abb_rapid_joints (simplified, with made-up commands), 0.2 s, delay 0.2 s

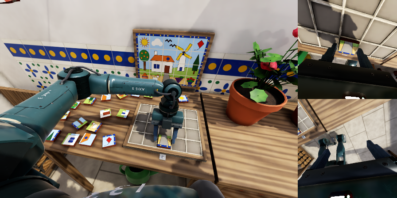R joints -9 118 33 128 -55 89 -132, 303 -286 1081, 0 0 -100, 0 -100 0, 110. L joints 77 28 -91 96 -84 88 78, 389 77 837, -31 -6 -95, 20 -98 0, 61. Torso joints 359. Base. Head 22 41. Camera 107 31 1294, 70 28 -66, 37 -93 0
T_ROB_R: MoveAbsJ [-8.9,117.6,32.6,128.3,-55.2,89.1,-131.7], v10, fine, tool0;
T_ROB_R: g_MoveTo 110.0;
T_ROB_L: MoveAbsJ [77.2,28.3,-91.3,95.7,-83.8,87.6,78.4], v10, fine, tool0;
T_ROB_L: g_MoveTo 61.1;
Set_torso [358.6];
Set_base [0.0,0.0,0.0];
Set_head [21.8,41.4];

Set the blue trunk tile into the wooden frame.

T_ROB_L: MoveAbsJ [78.9,39.2,-91.0,104.6,-85.4,89.1,73.2], v300, fine, tool0;
Set_base [-0.2,0.1,0.0];
